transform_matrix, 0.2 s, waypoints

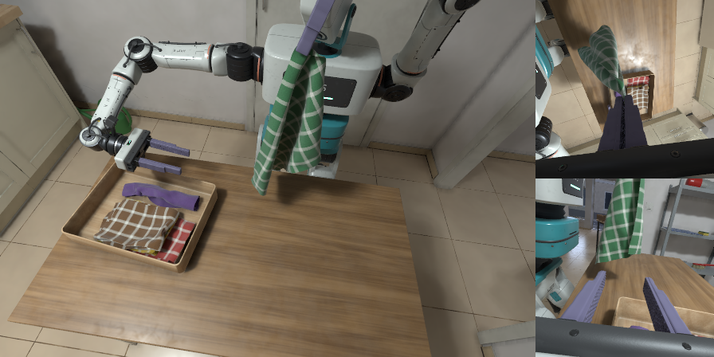R 341 -367 164, 3 99 -14, 100 -3 0, 61. L 336 -62 551, 21 -29 -93, 97 -3 23, 3. Base. Camera 829 -77 800, -59 -3 -80, -14 99 6
right matrix: 0.004 0.999 0.033 0.341 0.138 -0.033 0.990 -0.367 0.990 0.001 -0.138 0.164; gripper: 0.061
left matrix: 0.098 0.972 0.212 0.336 0.956 -0.033 -0.292 -0.062 -0.277 0.231 -0.933 0.551; gripper: 0.003
base: 0.000 0.000 0.000

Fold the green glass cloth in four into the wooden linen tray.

right matrix: 0.005 0.999 0.032 0.341 0.139 -0.033 0.990 -0.367 0.990 0.000 -0.139 0.164; gripper: 0.062
left matrix: 0.101 0.972 0.211 0.336 0.956 -0.036 -0.291 -0.062 -0.275 0.231 -0.933 0.551; gripper: 0.000
